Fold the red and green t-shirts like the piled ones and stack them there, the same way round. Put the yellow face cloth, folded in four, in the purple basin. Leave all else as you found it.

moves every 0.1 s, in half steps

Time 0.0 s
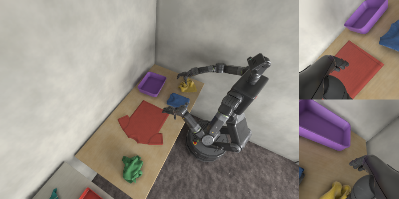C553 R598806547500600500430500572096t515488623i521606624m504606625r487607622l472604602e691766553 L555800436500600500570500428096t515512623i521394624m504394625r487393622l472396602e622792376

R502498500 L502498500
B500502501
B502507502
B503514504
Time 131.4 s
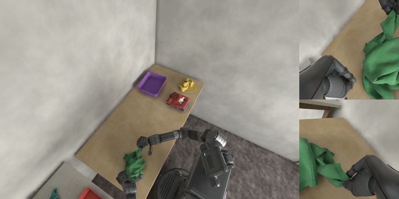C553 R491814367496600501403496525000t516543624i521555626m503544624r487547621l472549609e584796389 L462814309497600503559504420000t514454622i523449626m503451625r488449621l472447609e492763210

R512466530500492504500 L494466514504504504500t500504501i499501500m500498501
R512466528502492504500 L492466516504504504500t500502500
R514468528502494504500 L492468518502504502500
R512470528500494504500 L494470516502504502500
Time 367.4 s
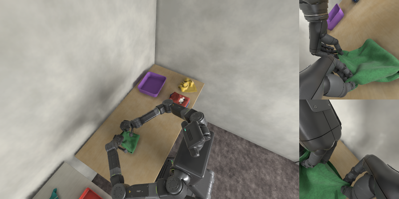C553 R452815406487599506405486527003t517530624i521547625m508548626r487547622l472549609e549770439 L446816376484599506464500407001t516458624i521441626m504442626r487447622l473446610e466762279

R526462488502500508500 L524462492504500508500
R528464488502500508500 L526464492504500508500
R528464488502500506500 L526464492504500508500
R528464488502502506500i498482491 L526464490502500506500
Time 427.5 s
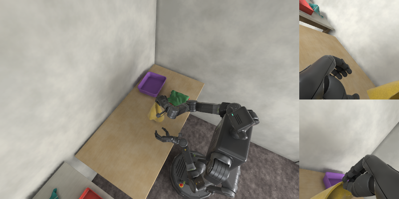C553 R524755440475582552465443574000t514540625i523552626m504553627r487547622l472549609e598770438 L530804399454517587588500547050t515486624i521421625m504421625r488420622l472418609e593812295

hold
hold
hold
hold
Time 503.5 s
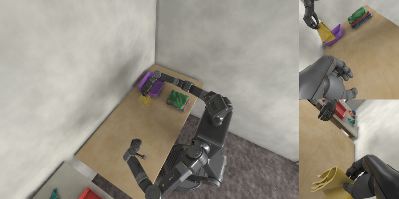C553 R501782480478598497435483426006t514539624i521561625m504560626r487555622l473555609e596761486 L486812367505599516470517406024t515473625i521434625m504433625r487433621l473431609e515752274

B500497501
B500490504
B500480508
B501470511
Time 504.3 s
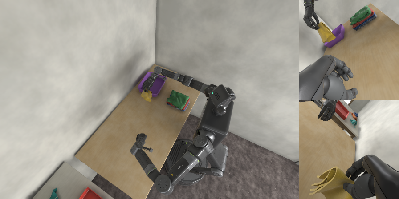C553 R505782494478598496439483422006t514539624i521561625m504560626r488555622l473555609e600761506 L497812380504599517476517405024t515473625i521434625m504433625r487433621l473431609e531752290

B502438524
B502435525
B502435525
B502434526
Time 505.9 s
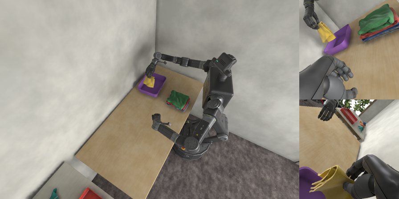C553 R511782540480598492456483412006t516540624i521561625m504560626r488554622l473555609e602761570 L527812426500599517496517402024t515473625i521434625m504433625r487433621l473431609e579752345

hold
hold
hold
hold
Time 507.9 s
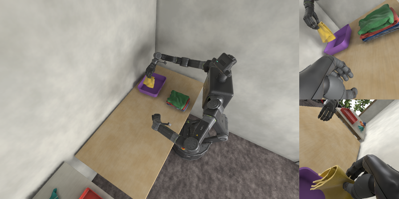C553 R511782540480598492456483412006t516540624i521561625m504560626r488554622l473555609e602761570 L527812426501599517496517402024t515473625i521434625m504433625r487433621l473431609e579752345

hold
hold
hold
hold
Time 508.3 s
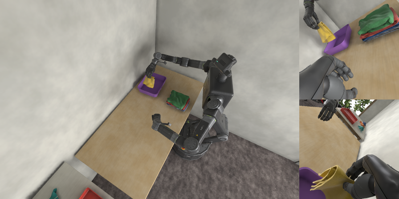C553 R511782540480598492456483412006t516540624i521561625m504560626r488554622l473555609e602761570 L527812426501599517496517402024t515473625i521434625m504433625r487433621l473431609e579752345

hold
hold
hold
hold
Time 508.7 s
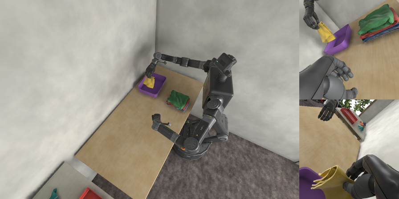C553 R511782540480598492456483412006t516540624i521561625m504560626r488554622l473555609e602761570 L527812426501599517496517402024t515473625i521434625m504433625r487433621l473431609e579752345

hold
hold
hold
R502512500
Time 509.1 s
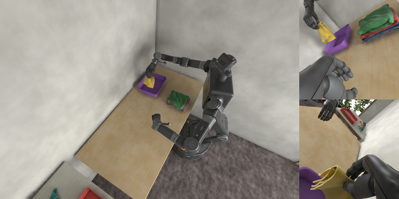C553 R511782540480598492456483412006t516540624i521561625m504560626r488554622l473555609e602761570 L527812426501599517496517402024t515473625i521434625m504433625r487433621l473431609e579752345

R502524502498500500500
R502532502
R502530504498500500500
R504532504498500500500
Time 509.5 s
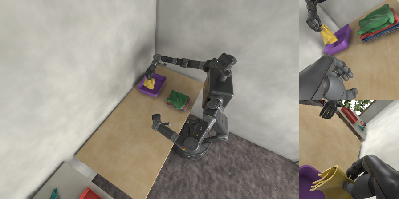C553 R511789540480597490456482412006t516540624i521561625m504560626r488554622l473555609e603764569 L527812426501599517496517402024t515473625i521434625m504433625r487433621l473431609e579752345

R504530504496500500500
R504530504
R504530506498498500500
R504530508496498502500
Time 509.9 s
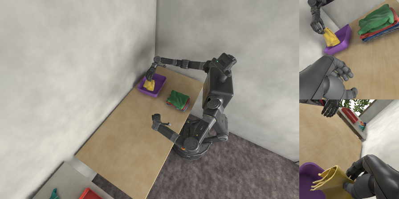C553 R512796541480597488457480412006t516540624i521561625m504560626r488554622l473555609e604767568 L527812426500599517496517402024t515473625i521434625m504433625r487433621l473431609e579752345

R504530508494500504500
R506530510492500504500
R508526514490498504500
R512524520490498504500
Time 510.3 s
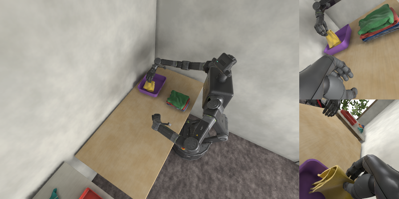C553 R512803542478596482458474413006t516540624i521561626m504560626r488554622l473555609e606770568 L527812426500599517496517402024t515473625i521434625m504433625r487433621l473431609e579752345

R514520524492498504500
R516518528492500504500
R514514528492500504500
R514516526494500504500
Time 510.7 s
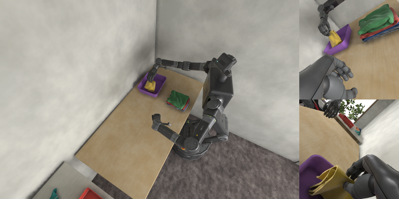C553 R515807548475594476460468414006t516540624i521561626m504560626r488554622l473555609e609773568 L527812426500599517496517402024t515473625i521434625m504433625r487433621l473431609e579752345

R514518524 L502498500
R514520524498500502500
R512520524
R512520522498500500500
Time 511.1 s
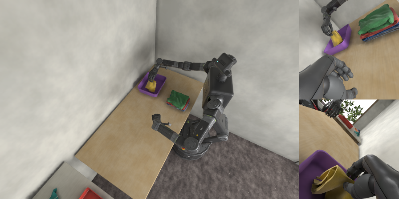C553 R518811553473593475460465415006t515540624i521562626m504560626r488554622l473555609e611774569 L527812426500599517496517402024t515473625i521434625m504433625r487433621l473431609e579752345

R512520522
R512522520
R510522520502500500500
R510522520
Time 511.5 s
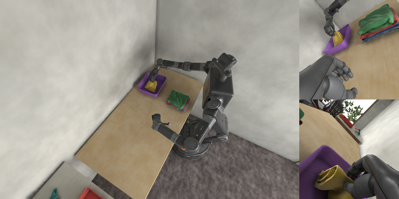C553 R520817557474593474460465415006t516540624i521562626m504560626r488554622l473555609e611775569 L527812426500599517496517402024t515473625i521434625m504433625r487433621l473431609e579752345

R510522518502500498500
R510524518504500498500
R510524518
R510524516504500500500
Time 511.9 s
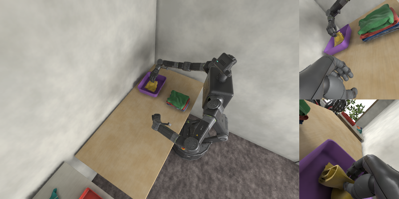C553 R522822561475594476460467414006t516540624i521561626m504560626r488554622l473555609e611775568 L527812426500599517496517402024t515473625i521434625m504433625r487433621l473431609e579752345

R510524516504500498500
R510524516506500496500
R508524514506502498500
R508526514506502498500
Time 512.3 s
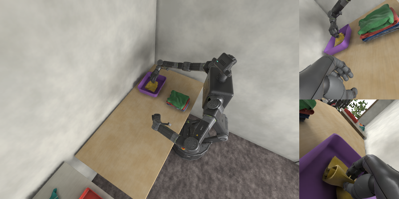C553 R523828564476595480459471413006t516540624i521561626m504560626r488554622l473555609e611775568 L527812426500599517496517402024t515473625i521434625m504433625r487433621l473431609e579752345

R508524512506500496500
R506514508
R504504502502500500500
hold
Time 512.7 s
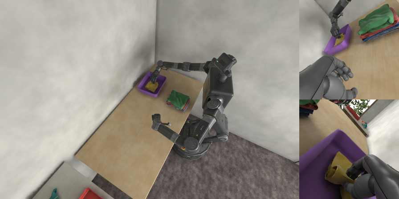C553 R524832566478596482458474413006t516540624i521561626m504560626r488554622l473555609e610775567 L527812426501599517496517402024t515473625i521434625m504433625r487433621l473431609e579752345

hold
R500500502504502498500
R500504500506502498500
R500506500506500498500
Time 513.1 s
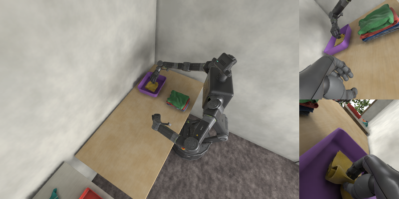C553 R524832566478596485457477413006t516540624i521561626m504560626r488554622l473555609e610775568 L527812426500599517496517402024t515473625i521434625m504433625r487433621l473431609e579752345

R502506500506500496500
R502504500506502496500
R502506500506502498500
hold
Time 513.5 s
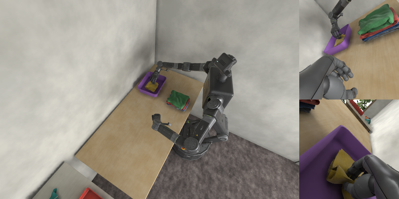C553 R524834567481597489456481412006t516540624i521561625m504560626r488554622l473555609e610775567 L527812426500599517496517402024t515473625i521434625m504433625r487433621l473431609e579752345

hold
hold
R502500498502500498500t503526488i499486495m501490496r500501500l499502500
Rt501508496i499497498m500501498r500509501l499509501
R502498498504500498500t500485501i500510500m500512500r500517500l498517501
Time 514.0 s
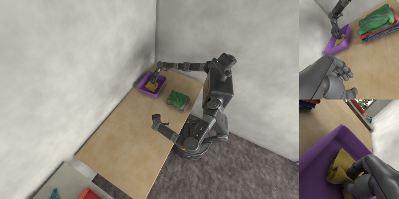C553 R524834566481598490456483412007t516539624i521561625m504560626r488556622l472558610e610775567 L527812426501599517496517402024t515473625i521434625m504433625r487433621l473431609e579752345

R502496498504500498500t499478501i500515500m500512499r500520500l501520500
R500496498504500498500t500476500i500516500m500516500
R500498500504500498500t500485500i500512500m500509500r500508500l501508499
Rt500496499i500503500m500504500
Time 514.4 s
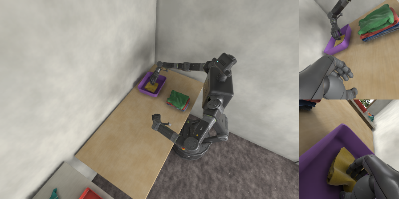C553 R524834566483598493456486411046t515516624i521578625m504576625r487576622l473577610e610775568 L527812426500599517496517402024t515473625i521434625m504433625r487433621l473431609e579752345

Rt500501500i500499500
hold
Ri500498500
hold
Ri500499500
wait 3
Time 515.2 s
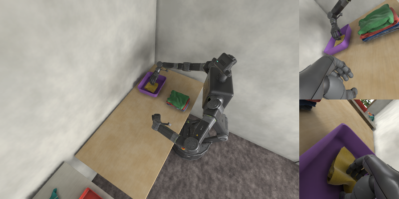C553 R524834566483598493456487411044t515517624i521576625m504576625r487577622l472579609e610775568 L527812426500599517496517402024t515473625i521434625m504433625r487433621l473431609e579752345

R504482498e506492512
R504468498e512490518
R502460500
R504464500
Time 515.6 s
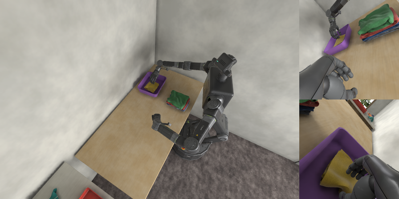C553 R524828566483598494456487411044t515517624i521576625m504576625r487577622l472579609e612774570 L527812426501599517496517402024t515473625i521434625m504433625r487433621l473431609e579752345

R504462500
R504464498
R502476498
hold
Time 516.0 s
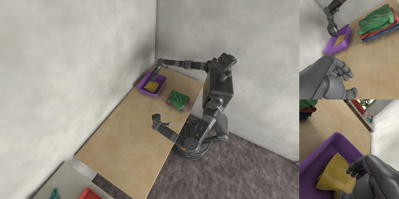C553 R525822566483598494456487411044t515517624i521576625m504576625r487577622l472579609e614772573 L527812426500599517496517402024t515473625i521434625m504433625r487433621l473431609e579752345

hold
Rt500503500i500498500m500498500r500496500l500498500
R504504504506500496500t500508500i500492500m500492500r500491500l500492500
R504512506510502494500t500512500i500488500m500488500r500487500l500488500
R504516504512502492500t500511500i500488500m500488500r500489500l501488500
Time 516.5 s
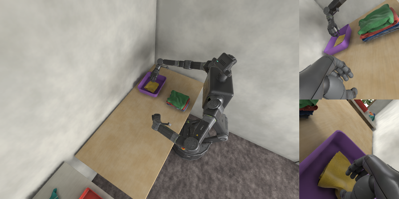C553 R525824566486599497455491411031t515524624i521570625m504570625r487569622l472572609e614772572 L527812426500599517496517402024t515473625i521434625m504433625r487433621l473431609e579752345

R504516504512502492500t500501500i500499500m501500500r500496499l501495500
R504516504510502494500t501511497i500494498m500497499r500497499l500496500
R504516504506500496500t500502500i500497500m500497500l500498500
R504516502504500498500m500496500
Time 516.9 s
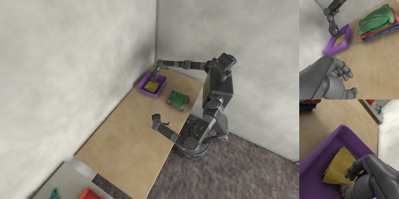C553 R526828568491599504454500411015t516533623i521562624m504564625r487563621l472564609e612772572 L527812426500599517496517402024t515473625i521434625m504433625r487433621l473431609e579752345

R502516502t499499500i500501500m500501500
R502518502t501514496i500494498m500497499r500496500l500496500
R502518502t500501500i500499500m500499500r500498500l500498500
R502518500t501507498i500495499m500497499r500496500l500496500
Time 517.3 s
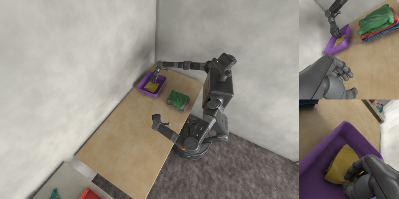C553 R526832568491599505454500411006t516539622i521559624m504561624r487560621l472561609e612773570 L527812426500599517496517402024t515473625i521434625m504433625r487433621l473431609e579752345

R504520502t500504499i500496500m500498500r500497500l500497500
R504514500t500504499i500497499
R502504500t500501500i500499500
Rr500498500l500498500
